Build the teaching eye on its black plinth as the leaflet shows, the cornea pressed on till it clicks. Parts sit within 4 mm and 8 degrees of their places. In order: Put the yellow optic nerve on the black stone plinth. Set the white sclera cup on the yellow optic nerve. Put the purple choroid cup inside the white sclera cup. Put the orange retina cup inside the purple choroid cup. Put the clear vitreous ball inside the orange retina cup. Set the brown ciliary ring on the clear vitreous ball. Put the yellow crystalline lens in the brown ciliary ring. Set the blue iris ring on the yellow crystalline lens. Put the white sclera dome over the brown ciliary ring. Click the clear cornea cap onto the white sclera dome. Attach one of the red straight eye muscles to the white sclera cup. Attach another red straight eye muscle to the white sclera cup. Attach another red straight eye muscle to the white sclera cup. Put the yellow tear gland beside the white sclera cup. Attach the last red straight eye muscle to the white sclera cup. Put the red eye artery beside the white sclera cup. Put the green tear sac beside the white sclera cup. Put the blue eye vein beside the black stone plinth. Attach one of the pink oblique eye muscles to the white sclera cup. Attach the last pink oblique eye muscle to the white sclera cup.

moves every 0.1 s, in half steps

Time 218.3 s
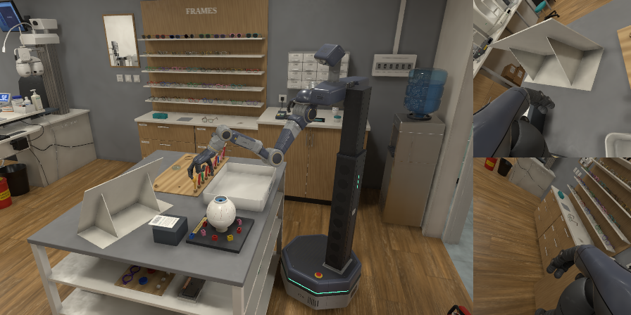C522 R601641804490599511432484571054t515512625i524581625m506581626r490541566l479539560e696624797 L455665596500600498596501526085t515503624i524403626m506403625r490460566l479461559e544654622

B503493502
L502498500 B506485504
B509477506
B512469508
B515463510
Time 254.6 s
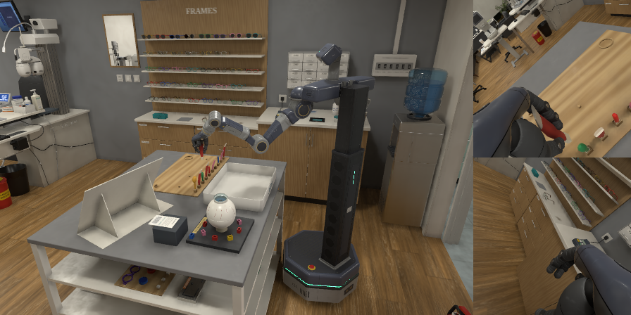C522 R626641822492599513446485583054t515512625i524581625m506581626r490541566l479539560e718624798 L449660662502600505589501454012t515469624i524445625m506439625r490457556l478458551e531651662

B499500575
B499500577
B500500578
B500500577
B500500574
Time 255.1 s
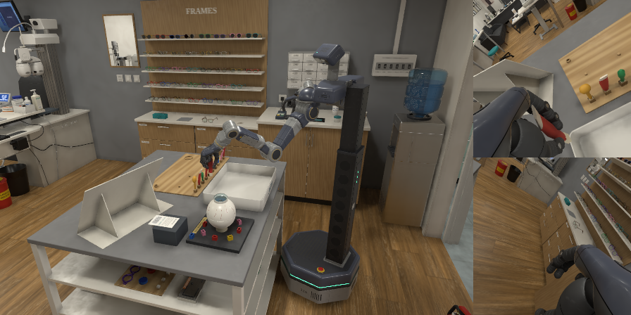C522 R590641812488599510424485563054t515512625i524581625m506581626r490541566l479539560e685624816 L467660607500600506598501481012t515469624i524445625m505439625r490457556l478458551e545651632

B500501570
B500501565
B499500558
B499500549
B500500540
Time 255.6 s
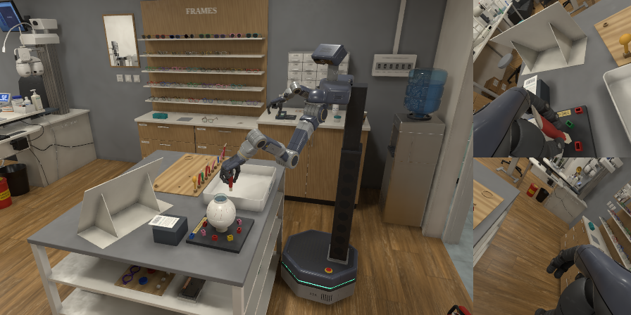C522 R564641796486599507411485544054t515512625i524581625m506581626r490541566l479539560e656624823 L493661569499600506600501505012t515469624i524445625m505439625r490457556l478458551e563651611

B500500530
B500500519
hold
Lt499492498i500502500
hold
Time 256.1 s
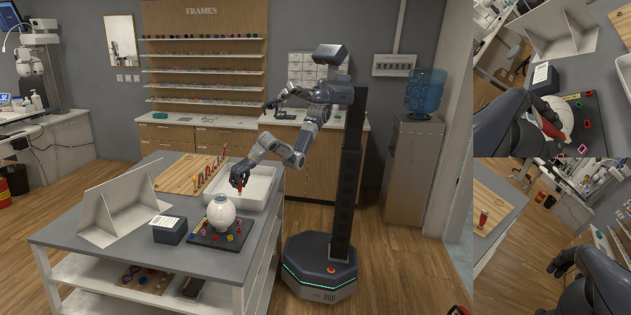C522 R558641792486599506409485538054t515512625i524581625m506581626r490541566l479539560e647624823 L501660560499600506599501511012t515469624i524445625m505439625r490457556l478458551e568651606

hold
Lt499495499i499501499m501504498
Lr500500501l500500501
Lr500501501
Ll501501501
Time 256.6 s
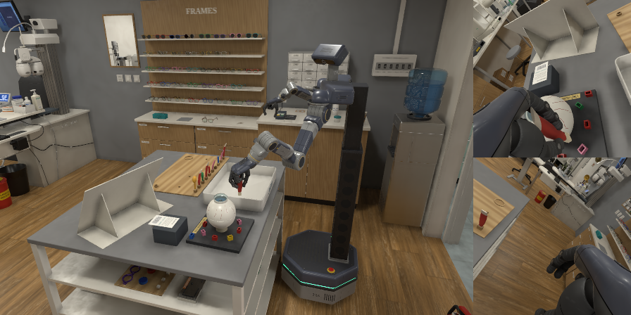C522 R558641792486599506409484538054t515512625i524581625m506581626r490541566l479539560e648624823 L501660560499600506599501511012t514469624i524446625m506439625r490457557l478458552e568651606

hold
hold
L519502514500496500500
L534506528500490500500
L534514526500482500500t501494498m499506498
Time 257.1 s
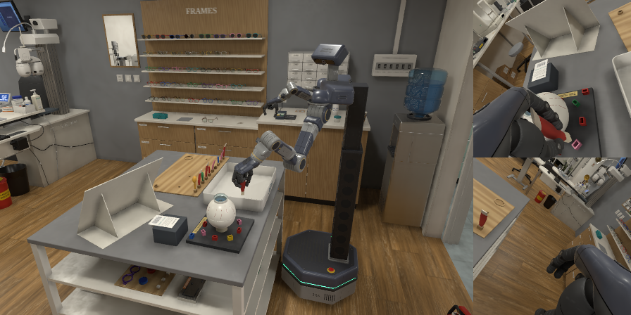C522 R558641792486599506409485538054t515512625i524581625m506581626r490541566l479539560e648624823 L505662564498600505599501516012t514469624i524445625m507439625r490458558l479459552e570655609

L527520514500474500500t501493498i500501500
L520526503500468500500t501492498m500507497r500499499l500499499
L513530494502464501500
L508532486502464501500t500493498
L506532483500464500500t500495499m500505498
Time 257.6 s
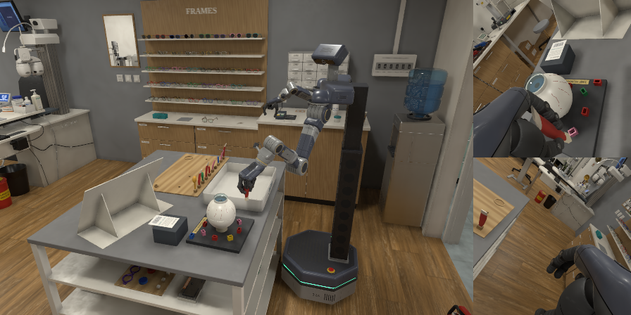C522 R558641792486599506409485538054t515512625i524581625m506581626r490541566l479539560e648624823 L509670563496600505589501546012t514469624i524445625m507439625r490457557l478458552e575663617

L504530479500462500500r500501501l500501501
L502530478500462500500
L501530475500464500500t501494499
L502532473500464500500
L501532472500462500500
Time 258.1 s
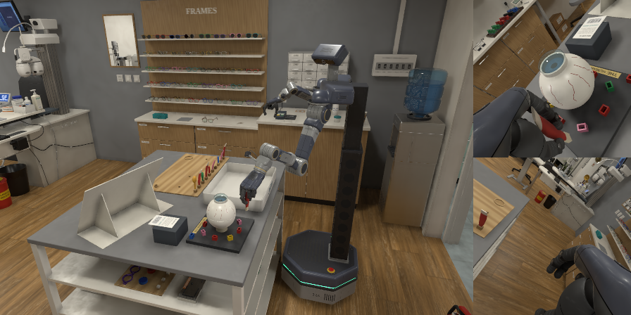C522 R558641792486599506409485538054t515512625i524581625m506581626r490541566l479539560e648624823 L509678556495600505570500572012t515469625i524445625m507439625r490458558l478459552e576666621

L499530471500462500500t500493498m499506498
L497530467500464500500t500492498r500499500
L493530462500464500500i500502499m500506497r500499499l501499499
L484528457498466499500m500507497
L476524455498470499500l500499499
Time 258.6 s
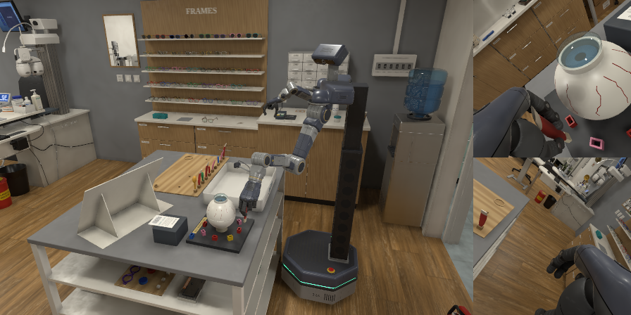C522 R558641792486599506409484538054t515512625i524581625m506581626r490541566l479539560e648624823 L506687547494600503541500591011t515469624i524446625m506439625r490457557l479459552e572664621

L473514457500480500500r499500499
L473506464499490502500
L484500481
hold
Lt500493498i499501500m500506498
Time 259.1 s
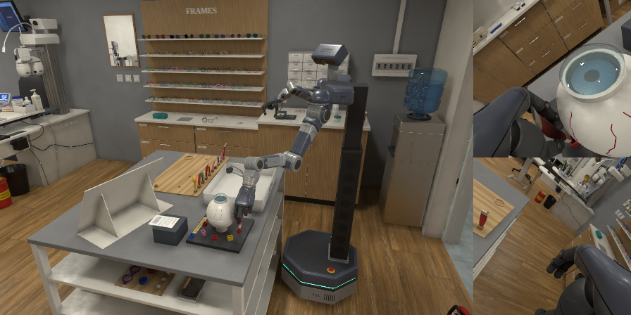C522 R558641792486599506409484538054t515512625i524581625m506581626r490541566l479539560e648624823 L501689539493600502532500595011t515469624i524446625m506439625r489457556l478458551e567658616

Lt500494498m500505498
L502500501r500500501l501501501
L497502501498500496500t500495499
L495502504498502492500r500500502
L492500505496504491500
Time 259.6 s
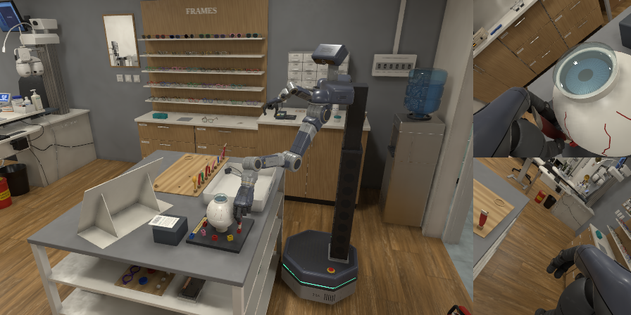C522 R558641792486599506409485538054t515512625i524581625m506581626r490541566l479539560e648624823 L500689539497600501533500595012t515469624i524445625m506439625r490458558l478459552e566657616

L494502506495504492500
L497504505498502496500
L501504503
L503502499
L503504499
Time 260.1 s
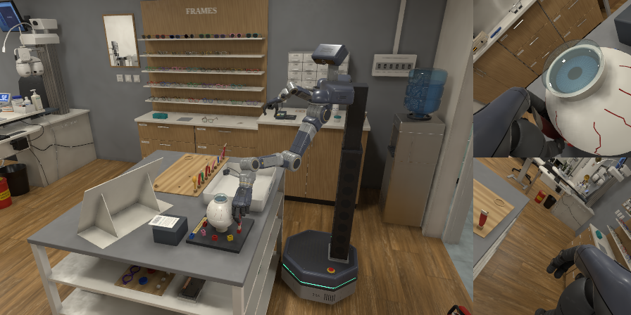C522 R558641792486599506409484538054t515512625i524581625m506581626r490541566l479539560e648624823 L499691540500600499534501594012t515469624i524446625m506439625r490458558l478459552e565657616

L502504501
L502504501
L502506501
L503508499
L503510499
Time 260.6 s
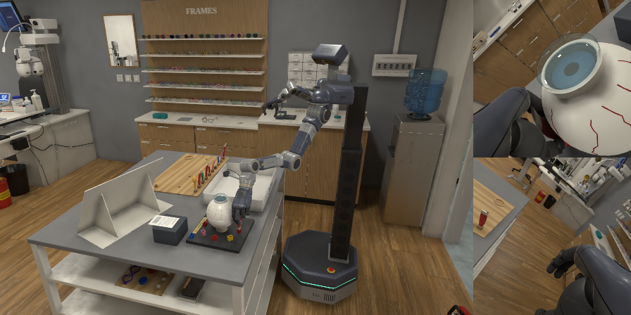C522 R558641792486599506409485538054t515512625i524581625m506581626r490541566l479539560e648624823 L499693540500600499534501594012t515469624i524446625m506439625r490458558l478459552e566657616

L502510501
L502510501
L502510501
L503506502
L503504502
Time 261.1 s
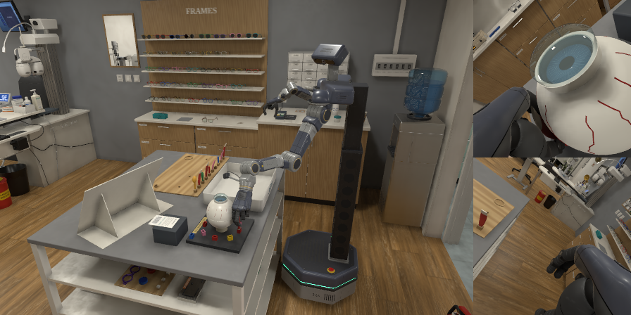C522 R558641792486599506409484538054t515512625i524581625m506581626r490541566l479539560e648624823 L499695540500600499534501594012t515469624i524446625m506439625r490458558l478459552e566658617

Lt500493498
L503502499501500498500t501492498r500500499
Lt501491498m500506498
Ri500499500m500499500 Lt500492498i500502499r500500498l500499499
R507506511500498500500t500502500 L503504502t500496499i500501500m500503499r500500499
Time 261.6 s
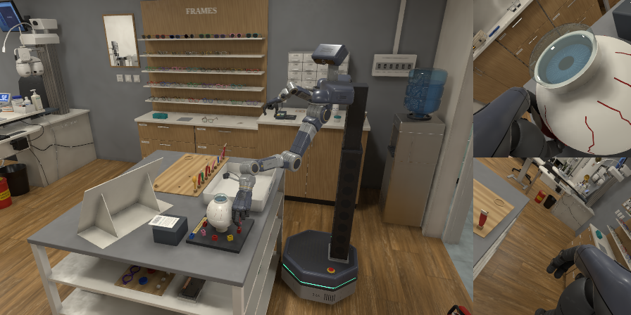C522 R558641792486599506409484538053t515512625i524581625m506581626r490541566l479539560e648624823 L499695540500600499534501594011t515469624i524446625m506439625r490458557l478459552e566657617

R514516527497496501500t501507499i500496500m500496499r500500498l500500499 Lt500501500i500499500m500499500r500500501l500500501
R522526544494494499500t500502500i500499500m500499500r500500499 Lt500502500i500498500m500498500l500501501
R527536559492490497500t500507499i499496500m500496499r500500499 L502502501t500503500i500497500m500497500
R529542570492488497500t500499500i500499500m500500501r500500501l500500501e575534459 L502484501t500504500i500496500m500496500
R532544574491488499500t500505500i500497500m500497500r499500500l500501500e566528458 L502458501t500508500i501485500m500491500r500500502l501500502
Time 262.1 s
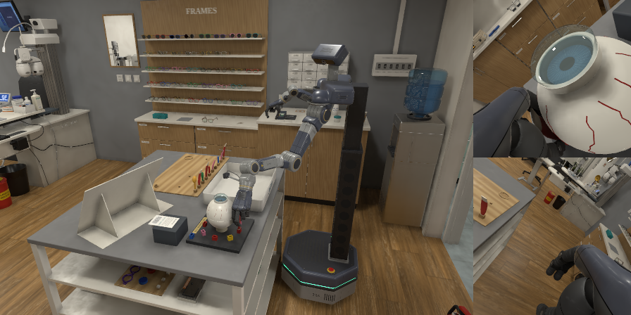C522 R564650806488599499406489531044t515518624i524577625m506578625r490540566l479539559e664633815 L499693540500600500534500594020t515473624i524441625m506435625r490458558l478459553e566657617

R532546577492488497500t500498500i501500500m500500501r500500501l500500501 L507442504t500508500i501480500m500490500l501501504
R534546578492488497500 L515436509i499482499m500494500r500503504
R533544572492490497500t500497500i500501500 L524430522499504502500i499494500r500502504l500500503
R531542568492490497500m500500499 L531422538498510503500i499502500l500500502
R525536558494490499500 L532422555498516503500r500500502l500500502e519520512
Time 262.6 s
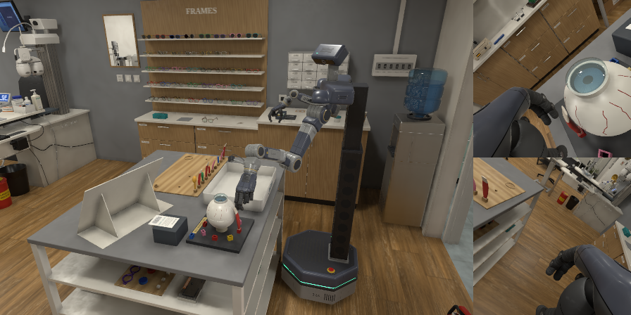C522 R572663826491599490403493522045t515517624i524577625m506577625r490540566l479539560e673639807 L504674546498600498538503592039t515480624i524425625m506427625r490460564l478460558e567659618

R519526542496494500500 L529424570500522504500r500500502
R513514525498496499500 L524430579499526506500r500500502
R506504509500498500500 L520438585497530508500l501500501
L514444591497532508500
L511450596497532508500l501501501
